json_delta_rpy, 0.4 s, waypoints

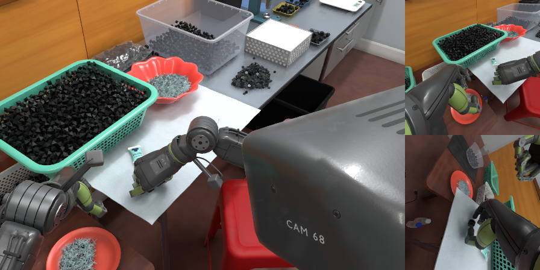R 518 -248 9, 41 -14 -90, 31 95 0, 14, tips 17 26 106, 17 67 108, 6 44 74, -10 40 66, -21 39 59. L 511 -96 128, -16 -46 -87, -95 30 1, 23, tips 16 -20 106, 16 -73 107, 6 -43 75, -10 -40 66, -21 -39 59. Camera 82 163 725, 42 -61 -67, -80 -59 4

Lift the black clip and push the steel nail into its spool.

{"right": {"position": {"x": 0.4, "y": -26.2, "z": 25.8}, "rotation": {"roll": 0.0, "pitch": 1.2, "yaw": -4.6}, "grip": 0.07, "thumb": {"thumb_x": 0.0, "thumb_y": 4.9, "thumb_z": 0.0}, "index": {"index_x": 0.0, "index_y": -5.9, "index_z": 0.1}, "middle": {"middle_x": 0.0, "middle_y": 0.1, "middle_z": 0.2}, "ring": {"ring_x": -0.1, "ring_y": 0.0, "ring_z": 0.0}, "little": {"little_x": 0.0, "little_y": 0.0, "little_z": -0.4}}, "left": {"position": {"x": -0.2, "y": -28.2, "z": -17.7}, "grip": 0.22, "thumb": {"thumb_x": 0.0, "thumb_y": -2.0, "thumb_z": 0.0}, "index": {"index_x": -0.3, "index_y": 1.5, "index_z": 0.0}, "middle": {"middle_x": 0.0, "middle_y": 0.0, "middle_z": -1.0}, "ring": {"ring_x": 0.0, "ring_y": 0.0, "ring_z": -0.3}, "little": {"little_x": -0.5, "little_y": 0.1, "little_z": -0.2}}}
